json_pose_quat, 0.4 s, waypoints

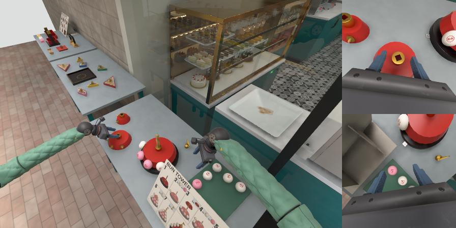R 784 -111 217, -16 33 -93, 79 61 8, 72. L 753 489 89, 66 -33 -67, -44 -90 0, 64. Base. Camera 313 -254 998, 61 39 -69, 53 -85 -1
{"right": {"position": [0.784, -0.111, 0.217], "rotation": [0.147, -0.428, -0.884, -0.118], "gripper": 0.072}, "left": {"position": [0.753, 0.489, 0.089], "rotation": [0.091, 0.890, -0.209, 0.394], "gripper": 0.064}, "base": [0.000, 0.000, 0.000]}

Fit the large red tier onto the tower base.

{"left": {"position": [0.760, 0.484, 0.059], "rotation": [0.096, 0.890, -0.208, 0.394]}}
